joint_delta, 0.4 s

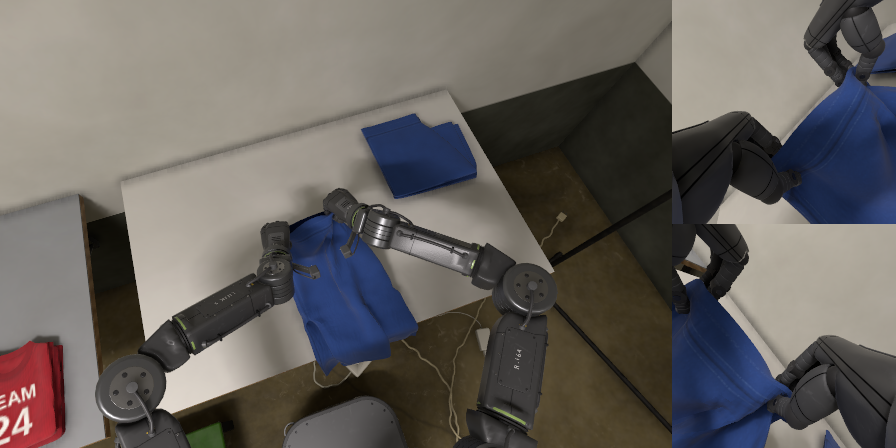R joints 94 45 -99 93 57 -36 44, 657 -141 187, 29 12 -95, 87 38 31, 1, tips 12 26 103, 18 39 104, 3 39 106, -11 38 102, -23 70 92. L joints 107 17 -115 93 45 -53 90, 629 -17 187, 30 -6 -95, -93 19 -31, 0, tips 14 -27 103, 18 -39 104, 3 -38 105, -10 -38 102, -24 -72 93. Torso joints 686. Base. Camera 258 -15 1080, 38 -13 -92, -32 -95 1

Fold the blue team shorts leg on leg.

R505554499567493493503499t507539476i496476484m502486491r500501500 L507489508550494448545500t504463477i496524485m501512492r500499500l500499500 B523519493
